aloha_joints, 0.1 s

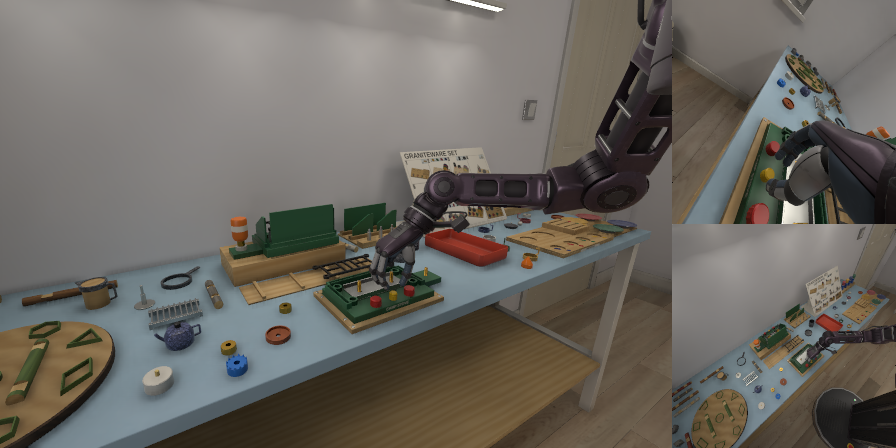R joints 3 31 -21 99 48 -57 -32, 412 -145 60, 0 0 -100, 65 76 0, 24, tips 13 21 104, 20 57 105, 5 58 105, -8 34 55, -18 33 50. Torso joints 802. Base. Camera 175 391 355, 55 -79 -29, -82 -57 -1
[0.053, 0.538, -0.368, 1.723, 0.840, -0.999, -0.561, 0.30, 0.013, 0.021, 0.104, 0.020, 0.057, 0.105, 0.005, 0.058, 0.105, -0.008, 0.034, 0.055, -0.018, 0.033, 0.050, 0.802, 0.000, 0.000, 0.000]

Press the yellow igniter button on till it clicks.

[0.055, 0.535, -0.370, 1.714, 0.842, -0.995, -0.566, 0.29, 0.013, 0.020, 0.104, 0.020, 0.057, 0.105, 0.005, 0.058, 0.105, -0.008, 0.034, 0.055, -0.018, 0.033, 0.050, 0.802, 0.000, 0.000, 0.000]
